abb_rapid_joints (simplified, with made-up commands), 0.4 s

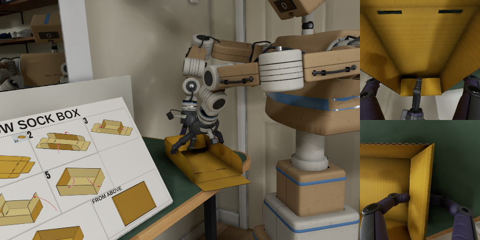R joints 106 13 -116 94 -55 5 -107, 443 -103 12, 15 16 -98, 16 -98 -13, 32, tips 0 -27 130, 0 21 130. L joints 91 23 -95 96 -50 3 -7, 425 14 50, 9 -57 -82, 99 16 0, 126, tips 0 89 136, 0 -84 139. Torso joints 473. Base. Camera 660 1043 379, -17 -96 -21, -98 18 -6
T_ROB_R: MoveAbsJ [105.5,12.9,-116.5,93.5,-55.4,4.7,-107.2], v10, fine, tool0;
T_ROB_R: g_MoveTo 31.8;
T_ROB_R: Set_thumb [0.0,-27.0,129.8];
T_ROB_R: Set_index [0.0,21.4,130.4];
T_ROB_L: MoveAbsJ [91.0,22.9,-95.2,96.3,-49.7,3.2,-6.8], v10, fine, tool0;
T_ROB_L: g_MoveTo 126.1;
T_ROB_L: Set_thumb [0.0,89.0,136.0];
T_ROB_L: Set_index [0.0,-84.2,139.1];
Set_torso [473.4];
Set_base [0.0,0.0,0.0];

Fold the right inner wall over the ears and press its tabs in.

T_ROB_R: MoveAbsJ [105.8,12.6,-116.9,93.5,-56.3,4.4,-106.7], v20, fine, tool0;
T_ROB_R: g_MoveTo 0.0;
T_ROB_R: Set_thumb [0.0,-6.1,121.4];
T_ROB_R: Set_index [0.0,-1.4,119.6];
T_ROB_L: MoveAbsJ [91.0,22.9,-95.2,96.3,-49.7,3.0,-6.8], v10, fine, tool0;
T_ROB_L: Set_thumb [0.0,87.9,136.8];
T_ROB_L: Set_index [0.0,-81.8,139.8];
